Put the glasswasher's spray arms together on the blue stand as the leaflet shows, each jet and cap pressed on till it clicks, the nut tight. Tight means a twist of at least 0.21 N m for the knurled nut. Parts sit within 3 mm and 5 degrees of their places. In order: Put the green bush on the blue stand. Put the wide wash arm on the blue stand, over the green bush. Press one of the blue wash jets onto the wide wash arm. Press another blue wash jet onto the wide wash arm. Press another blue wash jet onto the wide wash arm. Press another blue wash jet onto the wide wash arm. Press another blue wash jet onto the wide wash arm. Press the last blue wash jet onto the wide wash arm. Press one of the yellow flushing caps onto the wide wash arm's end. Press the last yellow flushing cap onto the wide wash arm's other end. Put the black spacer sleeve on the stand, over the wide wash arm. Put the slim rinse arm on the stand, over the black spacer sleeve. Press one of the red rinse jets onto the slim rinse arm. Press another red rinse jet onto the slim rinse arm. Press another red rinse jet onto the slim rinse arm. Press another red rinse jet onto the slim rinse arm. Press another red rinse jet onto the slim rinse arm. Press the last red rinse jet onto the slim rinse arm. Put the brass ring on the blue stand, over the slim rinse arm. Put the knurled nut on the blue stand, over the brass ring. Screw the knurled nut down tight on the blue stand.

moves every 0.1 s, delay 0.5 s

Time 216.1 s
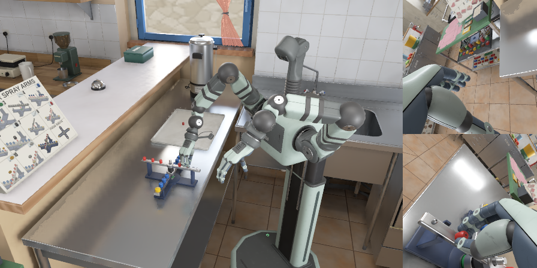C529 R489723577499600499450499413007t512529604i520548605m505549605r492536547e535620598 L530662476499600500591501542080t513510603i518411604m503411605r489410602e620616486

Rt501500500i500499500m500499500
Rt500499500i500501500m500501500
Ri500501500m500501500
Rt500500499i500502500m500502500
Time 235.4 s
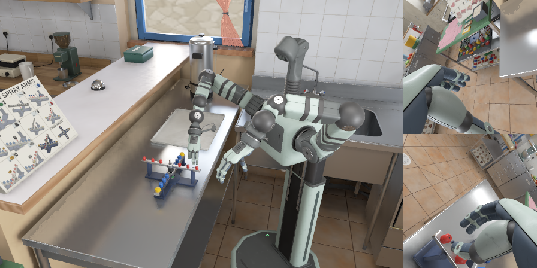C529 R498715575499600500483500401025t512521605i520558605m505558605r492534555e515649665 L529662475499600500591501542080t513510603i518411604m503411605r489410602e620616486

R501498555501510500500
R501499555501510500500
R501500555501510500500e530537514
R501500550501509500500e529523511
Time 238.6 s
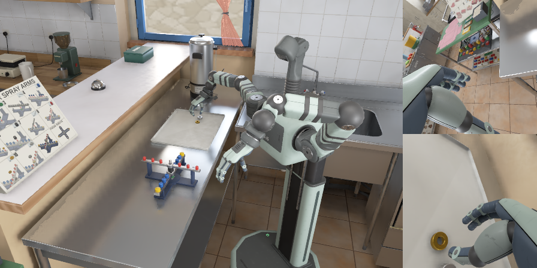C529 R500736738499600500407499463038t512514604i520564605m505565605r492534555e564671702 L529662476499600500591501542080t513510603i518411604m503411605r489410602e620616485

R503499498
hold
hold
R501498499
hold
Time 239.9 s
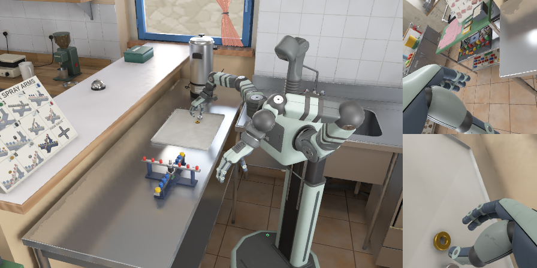C529 R500738737500600500407500464038t512514604i520564605m505565605r492534555e565673702 L529662476499600500591501542080t513510603i518411604m503411605r489410602e620616485

Rt500504500i500495500m500495500
Rt500504500i500495500m500495500
Rt500501500i499499500m500499500
Rt501506499i499498499m500499499
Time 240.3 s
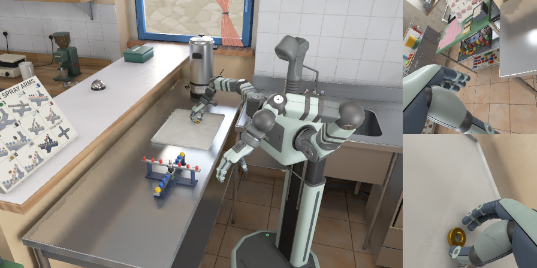C529 R501746737500600501406500465034t513517605i520563605m505563605r492534555e566677702 L529662476499600500591501542080t513510603i518411604m503411605r489410602e620616485

Rt501511497i499496498m500497498r500500497
R501498499t501512497i499495499m500495498
R501490497
R500481493t501511497i499493499m500494498r500500498
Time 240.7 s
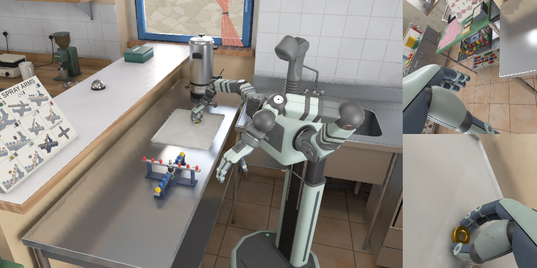C529 R501748737500600501406500465025t512520605i521557606m505557606r492534555e566678702 L529662476499600500591501542080t513510603i518411604m503411605r489410602e620616485

R499473483r500500498
R497470473r500500498
R494469463
R492471456r500500498
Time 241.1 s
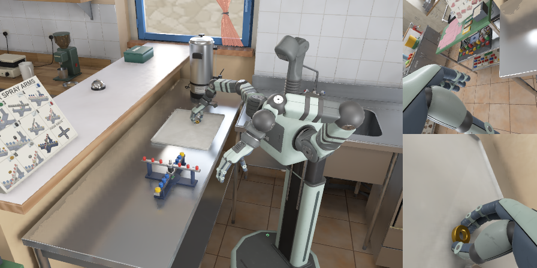C529 R500747736500600501406500465023t513522604i520558605m506558605r492534552e567677703 L529662476499600500591501542080t513510603i518411604m503411605r489410602e620616485

R491475451
R491478450
R491479448r500501498
R491481449
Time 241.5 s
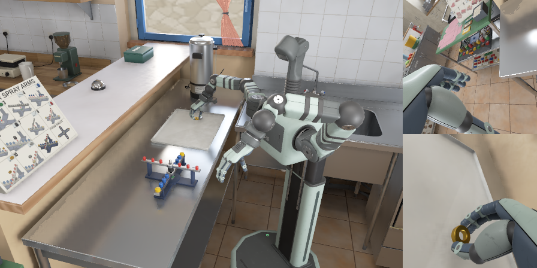C529 R499737728500600501406500465023t513522604i520558606m506557605r492534551e573675703 L530662476499600500591501542080t513510603i518411604m503411605r489410602e620616485

R491483448
R490484447
R490486447t500511497r500501499
R490486447
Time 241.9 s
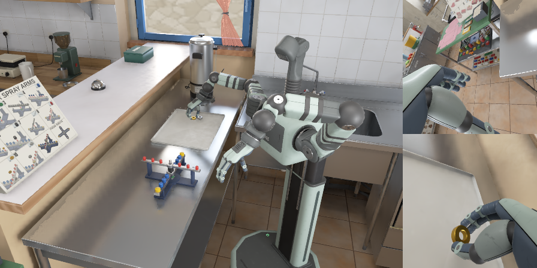C529 R494727708500600501406500465023t513522604i520558606m506557605r492534549e579676703 L529662476499600500591501542080t513510603i518411604m503411605r489410602e620616485

R490487447e474489499 Le499500500
R491488447
R491489446
R490489446
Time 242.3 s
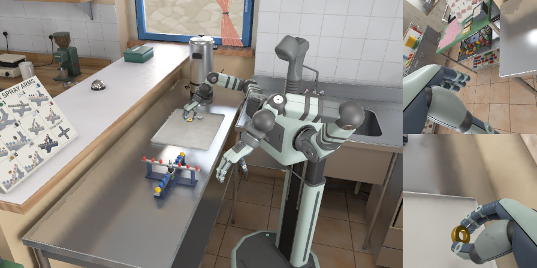C529 R489720683500600501406500465023t513522604i520558606m506557605r492535547e575677703 L529662476499600500591501542080t513510603i518411604m503411605r489410602e620616486

R490490447
R490490446
R490491446500500499500
R490492446
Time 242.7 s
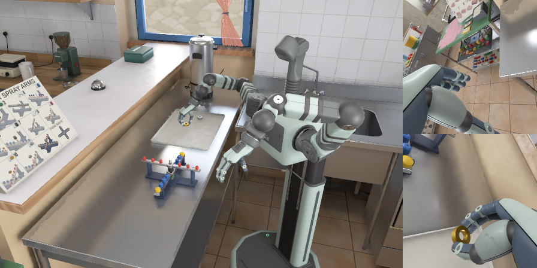C529 R484715663500600500406500465023t512522604i520557606m506557605r492536546e566674703 L529662476499600500591501542080t513510603i518411604m503411605r489410602e620616485

R490493446
R490494446
R490495445e459484461
R490496445e465477459
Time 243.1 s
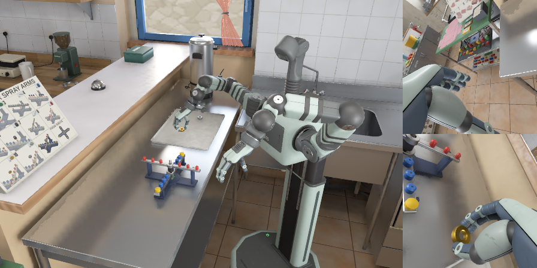C529 R479711641500600500406500465023t512522604i520557606m506557605r492536546e547672698 L529662476499600500591501542080t513510603i518411604m503411605r489410602e620616485

R491498446e471473458
R491500448e477473459
R492503454t502511498m499495499e482476459
R493506461e487481465
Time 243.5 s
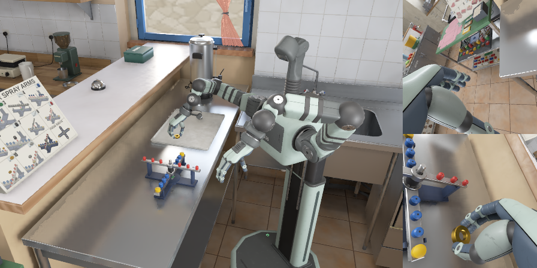C529 R474709618501600500406501465023t512522604i520557606m506557605r492536546e526669685 L529662476499600500591501542080t513510603i518411604m503411605r489410602e620616485

R496509473499499500500e493486476
R498511483e496492484
R500507493e498496491
Re498501496
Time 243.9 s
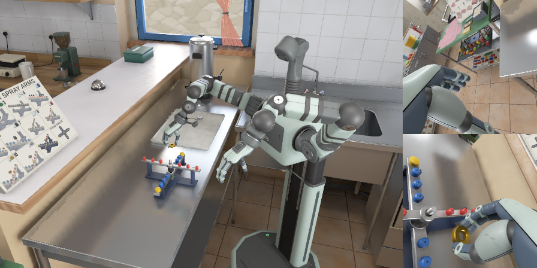C529 R469709593501600501406501465023t512522604i520557606m505557605r492536546e512656663 L530662476499600500591501542080t513510603i518411604m503411605r489410602e620616485

hold
R501500501
R501500500
R503503498
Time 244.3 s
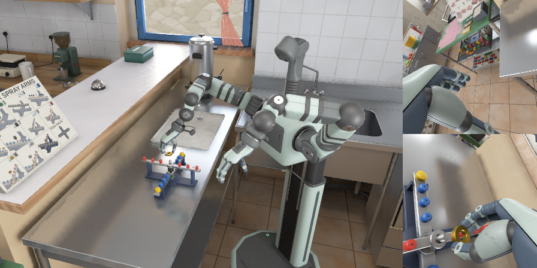C529 R467713585501600500407501464023t513522605i520558606m505557605r492536546e510651655 L530662476499600500591501542080t513510603i518411604m503411605r489410602e620617486

R504508496500500501500
R504511497
R502510499
R501509501
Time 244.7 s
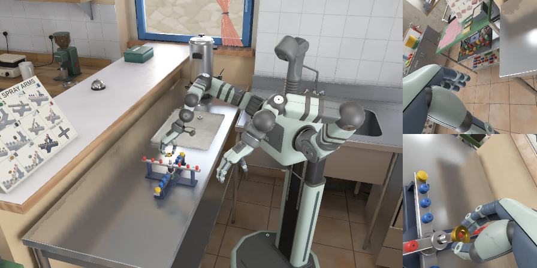C529 R467713585501600500407501464023t513522605i520558606m505557605r492536546e509652655 L530662476499600500591501542080t513510603i518411604m503411605r489410602e620616485

R501508501
R501507501
R501506500
R501504500
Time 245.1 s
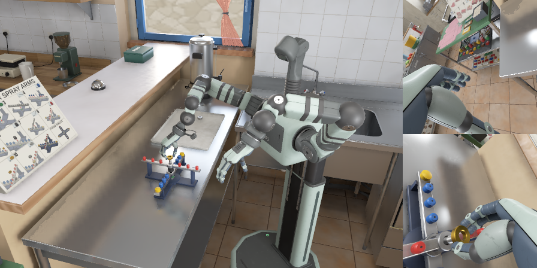C529 R468717584500600500407500464023t513522605i520558606m505557605r492536546e509653654 L530662476499600500591501542080t513510603i518411604m503411605r489410602e620616485

hold
hold
Rt500511497i500494498
hold
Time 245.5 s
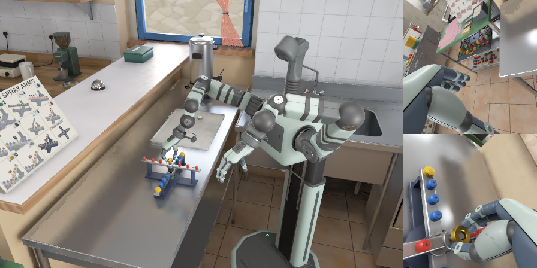C529 R468720584500600500407500464023t513522605i520558606m505557605r492536546e508654654 L530662476499600500591501542080t513510603i518411604m503411605r489410602e620616485

hold
R501499501
R501499502
hold
hold
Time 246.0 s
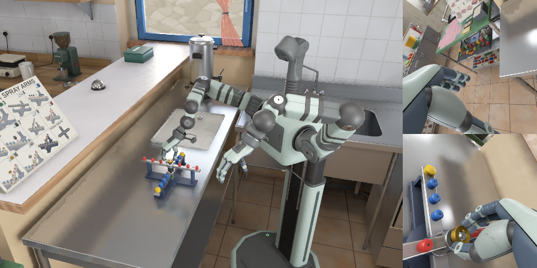C529 R468721584500600500407500464023t512522605i520557605m505557605r492536546e508655654 L530662476499600500591501542080t513510603i518411604m503411605r489410602e620616485

hold
R501504500
R501508500
R501508501
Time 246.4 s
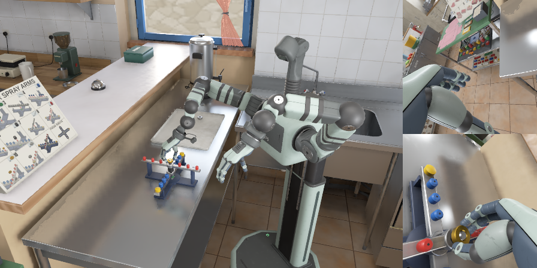C529 R468721584500600500407500464023t512522604i521557605m505557605r492536546e508655655 L530662476499600500591501542080t513510603i518411604m503411605r489410602e620616485

R500504501
R501502501
hold
hold
hold
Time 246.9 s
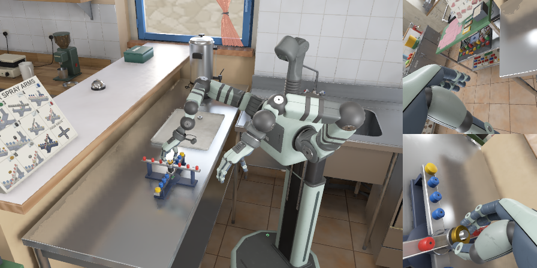C529 R468723584500600500407500464023t512522604i521557605m505557605r492536546e508656654 L530662476499600500591501542080t513510603i518411604m503411605r489410602e620616485

Rt501506499i499497499m500498499
Rt500501500i500500501m500499500
Rt500499500i500501500m500501500
Rt500499500
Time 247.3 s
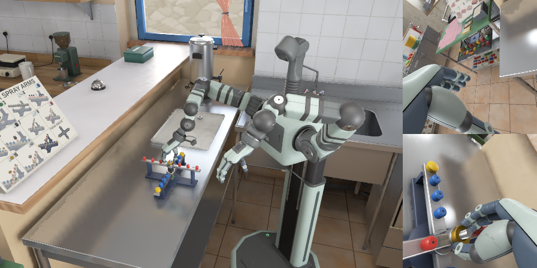C529 R468724584500600500407500464025t512520605i521559605m505558605r492536546e508656655 L530662476499600500591501542080t513510603i518411604m503411605r489410602e620616485

Rt500499500i500501500m500501500
Rt500499500i500501500m500502500
R501499500t500495500i500505500m500505500
Rm500505500r500499504
Rt501496500r500498506
Ri499501500r500498507
hold
Rr500500503
R501494502r500500502
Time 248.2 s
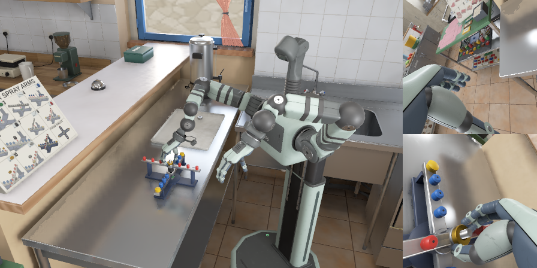C529 R468725584500600500407500464031t511518605i521561605m505561605r492536547e508656655 L530662476499600500591501542080t513510603i518411604m503411605r489410602e620616485

R502486506
R502484506e505489504
R503491503e505483499
Re506476494
